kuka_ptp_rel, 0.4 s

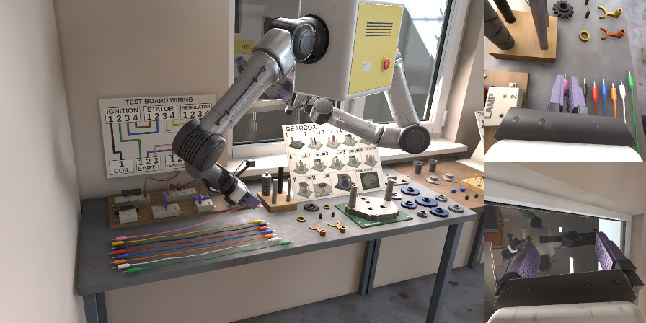R joints -33 6 -35 139 34 18 6, 283 -63 1185, 85 20 48, -52 38 76, 94. L joints 4 54 -61 104 94 -55 77, 174 202 824, -41 -67 -62, -85 52 0, 9. Torso joints 502. Base. Camera -616 1082 1411, 65 -67 -35, -71 -70 3

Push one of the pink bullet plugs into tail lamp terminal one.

L: PTP_REL {A1 8.78, A2 0.54, A3 -4.82, A4 13.20, A5 -21.15, A6 -12.39, A7 14.40}
L: GRIP(0.0)
